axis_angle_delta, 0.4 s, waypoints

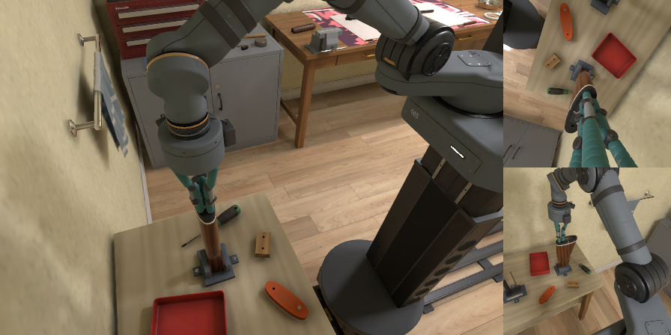R 645 27 287, -1 -1 -100, 30 95 -1, 8. Base. Camera 656 417 777, -19 -68 -71, -96 27 0

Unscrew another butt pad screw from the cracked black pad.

position: 0.0 0.1 0.1; rotation: 0.00 0.00 -1.00 18.7; gripper: 2.3
base: 0.0 0.0 0.0
